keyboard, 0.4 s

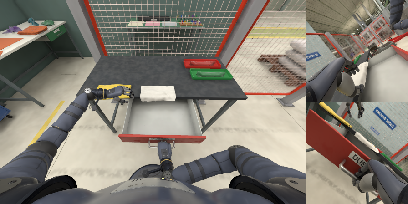R 45 688 176, -2 93 38, -5 -38 93, 0, tips 16 40 124, 22 51 126, 5 46 123, -12 48 121, -27 53 109. L -151 505 417, 60 78 15, -76 62 -19, 40, tips 15 -19 124, 21 -74 125, 4 -74 125, -12 -75 122, -28 -77 109. Base. Head 0 52. Camera 1431, 0 79 62, 100 0 0

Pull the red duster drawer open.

R> r1 thumb -1 -38 18 index 3 26 11 middle 0 7 1 ring -1 7 2 little -2 8 1
